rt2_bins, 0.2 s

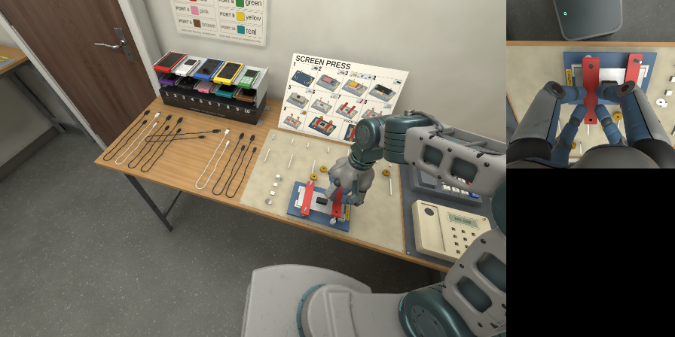R 396 -46 94, 1 0 -100, 82 57 1, 27, tips 0 -22 158, 24 0 158, 0 23 158, -23 0 158. Base. Camera 12 173 690, 59 8 -80, 13 -99 0

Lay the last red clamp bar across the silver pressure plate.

0 125 126 126 128 128 126 235 128 128 128 128 128 128 128 128 128 128 128 128 128 128 128
